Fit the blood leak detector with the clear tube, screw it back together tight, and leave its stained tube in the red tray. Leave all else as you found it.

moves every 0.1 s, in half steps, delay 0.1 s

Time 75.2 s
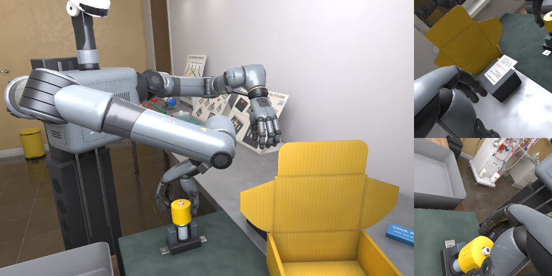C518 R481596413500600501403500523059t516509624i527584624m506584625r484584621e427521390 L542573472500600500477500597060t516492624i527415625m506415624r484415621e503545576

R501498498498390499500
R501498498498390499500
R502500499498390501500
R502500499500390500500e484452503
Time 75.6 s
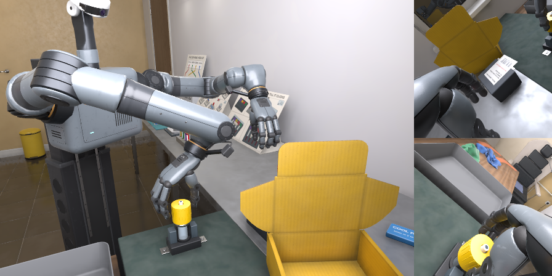C518 R481596413500600500417500444058t516509624i527584624m506584625r484584621e431514395 L542573472500600500477500597060t516492624i527415625m506415624r484415621e503545576

R502498499500390500500
R500498500500392500500
R500500500500392500500
R500500500500392500500
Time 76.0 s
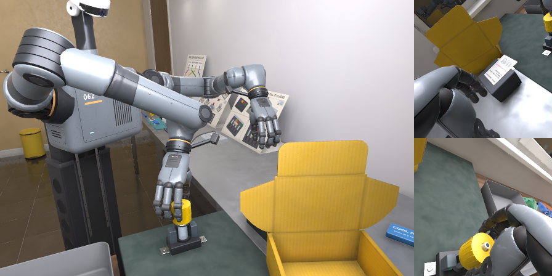C518 R482596413500600500486500401058t516509624i527584624m506584625r484584621e425504394 L542573472500600500477500597060t516492624i527415625m506415624r484415621e503545576

R500500500500392500500e431468471
R500500500500392500500
R500498500500392500500
R499500498501394502500
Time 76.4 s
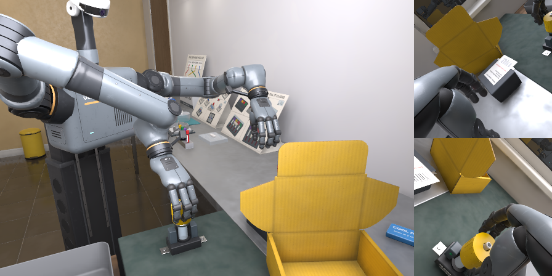C518 R482596413500600500564500423058t516509624i527584624m506584625r484584621e411498387 L542573472500600500477500597060t516492624i527415625m506415624r484415621e503545576

R499500498500404500500e426500476
R501500498502422499500t500503500i500496501m500497500r500497500
R503498497502458499500t500509500i499491500m500492500r501492500
R503500497t500512500i499488500m500488500r501488500
